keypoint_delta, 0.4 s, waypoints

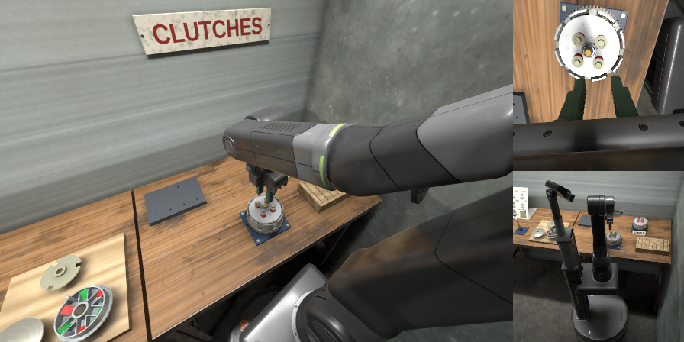R 25 437 343, 0 100 0, 65 0 -76, 30. Base. Head 50 45. Camera 1476, 0 71 71, 100 0 0

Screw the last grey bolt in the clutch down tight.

R512474511413499471585499525 B500500500
